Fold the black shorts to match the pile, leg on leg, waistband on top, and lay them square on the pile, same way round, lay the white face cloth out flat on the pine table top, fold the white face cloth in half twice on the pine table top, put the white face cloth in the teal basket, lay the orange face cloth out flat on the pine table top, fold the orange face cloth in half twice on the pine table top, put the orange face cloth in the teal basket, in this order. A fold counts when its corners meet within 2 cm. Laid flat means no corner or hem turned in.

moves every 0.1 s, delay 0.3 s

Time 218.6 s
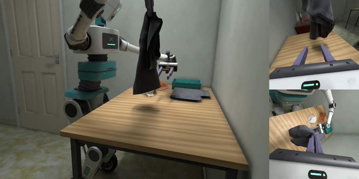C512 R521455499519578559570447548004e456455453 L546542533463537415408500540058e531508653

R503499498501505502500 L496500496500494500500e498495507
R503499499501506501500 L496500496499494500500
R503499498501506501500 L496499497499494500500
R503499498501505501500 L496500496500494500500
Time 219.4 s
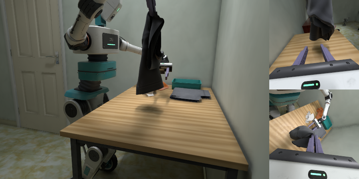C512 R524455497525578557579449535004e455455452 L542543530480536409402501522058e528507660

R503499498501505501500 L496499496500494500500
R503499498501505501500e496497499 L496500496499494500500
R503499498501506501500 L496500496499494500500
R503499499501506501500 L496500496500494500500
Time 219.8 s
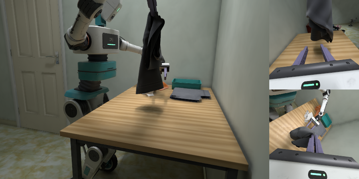C512 R526455496527578556583451528004e454455451 L541543528488536407401501513058e528505661

R503499498501505502500 L496500495500494501500
R503499498502505502500 L495499495499494501500
R503499499501504501500 L496499496499495500500
R502499499501504501500 L497500498500496500500
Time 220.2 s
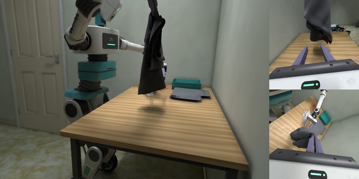C512 R527455495531578555586452520004e453455451 L539543526497535406400500503058e529500661

R501499499 L498500499501496500500
R501500499501502500500 L499500499
L500500499500499500500
L500501500
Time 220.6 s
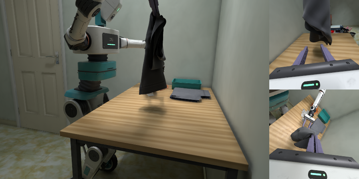C512 R528455495532578554588454514004e453454451 L537543525504534406400500496058e533488657

R500499501500500500500
hold
hold
hold
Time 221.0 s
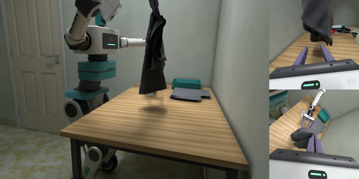C512 R529455495533577554588454513004e452455451 L537543524506534406400500494058e534484654

hold
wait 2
R499499500 L501499501500502500500
R498499500 L502498501501504500500
R498499501 L503498501502506499500
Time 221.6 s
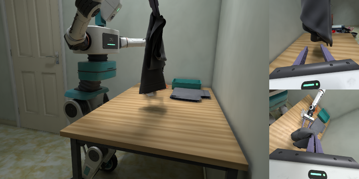C512 R528455495533578554588454513004e452454451 L537543524506534406400500494058e534484654

R497499502500499500500 L504498502503508499500
R496499503 L506498504504510499500
R495499504 L507497504503511499500
R494499503 L504495502503512499500
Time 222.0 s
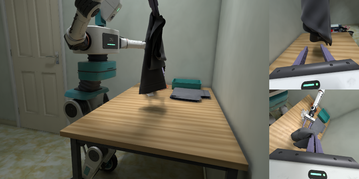C512 R528455495533578554588454513004e452455450 L538542525499536407400501501058e532490657

R494499503500499500500 L502495500503512499500
R494499504 L503495500503512499500
R494500505 L502496500504512500500
R494500505 L502497500504512500500
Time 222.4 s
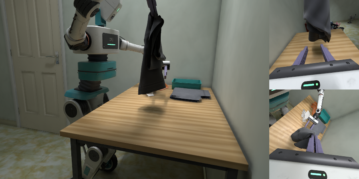C512 R526455496532578554588454514004e451455450 L541540526484541410402502518058e530502659

R494499505501499499500 L501496500504512499500
R493499505 L501496500504512499500
R493500505500499500500 L500496500504512499500
R493500506 L499497500503512498500
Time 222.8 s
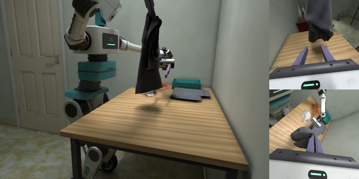C512 R523455499532578554587454515004e450455449 L542539526468546417407501536058e533503652

R493499507500499500500 L499497499503512498500
R492499507 L498497498503512497500
R492499506501499499500 L497497497503512497500e507491475
R492499507 L496497496503512497500
